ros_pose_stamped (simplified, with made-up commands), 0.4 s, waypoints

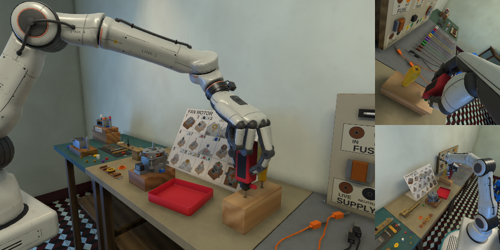R 464 -552 166, -1 -2 -100, -24 -97 2, 35, tips 22 37 176, 34 94 178, 9 94 178, -14 58 84, -30 58 76. Base. Camera -80 -742 366, 81 56 -17, 57 -82 -1
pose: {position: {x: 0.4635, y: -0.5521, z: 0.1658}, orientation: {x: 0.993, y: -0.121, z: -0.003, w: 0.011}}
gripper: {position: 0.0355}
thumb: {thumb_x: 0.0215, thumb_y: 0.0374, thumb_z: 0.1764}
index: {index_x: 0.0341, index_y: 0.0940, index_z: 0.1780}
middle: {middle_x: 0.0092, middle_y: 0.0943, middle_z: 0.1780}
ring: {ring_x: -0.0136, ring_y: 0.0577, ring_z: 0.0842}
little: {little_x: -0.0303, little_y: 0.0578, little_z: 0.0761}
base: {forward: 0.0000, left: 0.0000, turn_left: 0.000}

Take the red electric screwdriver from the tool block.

pose: {position: {x: 0.4633, y: -0.5528, z: 0.1889}, orientation: {x: 0.993, y: -0.120, z: -0.002, w: 0.012}}
gripper: {position: 0.0209}
thumb: {thumb_x: 0.0255, thumb_y: 0.0764, thumb_z: 0.1624}
index: {index_x: 0.0314, index_y: 0.0743, index_z: 0.1720}
middle: {middle_x: 0.0081, middle_y: 0.0746, middle_z: 0.1707}
ring: {ring_x: -0.0146, ring_y: 0.0587, ring_z: 0.0802}
little: {little_x: -0.0303, little_y: 0.0588, little_z: 0.0731}
base: {forward: -0.0001, left: -0.0002, turn_left: 0.000}
